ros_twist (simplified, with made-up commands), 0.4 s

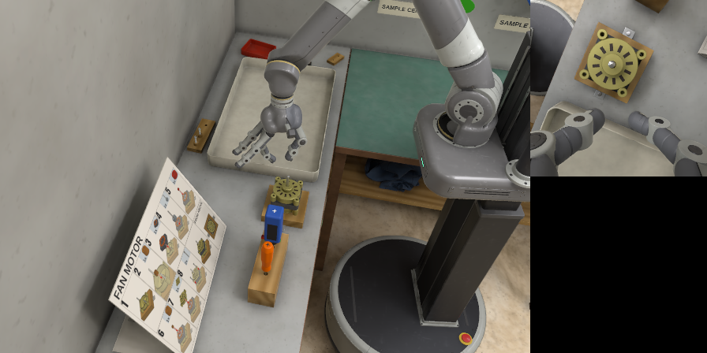R 534 -10 172, -2 13 -99, 97 23 1, 26, tips 0 -28 176, 30 122 159, 0 21 178, -30 120 161. Camera 572 1062 1255, 0 -67 -74, -100 -4 3

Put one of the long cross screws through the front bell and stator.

twist: {linear: {x: 0.070, y: -0.071, z: -0.005}, angular: {x: -0.50, y: -0.20, z: 0.46}}
gripper: {position: 0.000}
thumb: {thumb_x: 0.000, thumb_y: 0.033, thumb_z: -0.012}
index: {index_x: 0.000, index_y: -0.011, index_z: 0.009}
middle: {middle_x: 0.000, middle_y: -0.053, middle_z: -0.020}
ring: {ring_x: 0.000, ring_y: -0.009, ring_z: 0.009}
